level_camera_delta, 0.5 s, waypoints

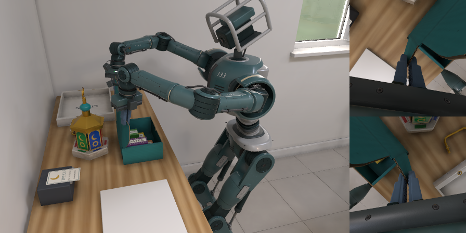R -276 533 1296, -6 98 -19, -98 -1 21, 6. L -192 528 995, -15 98 11, 73 3 68, 6. Base. Camera 754, 0 45 89, 100 0 0

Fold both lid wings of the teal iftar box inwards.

R522502495496544504496 L516501516501456506497
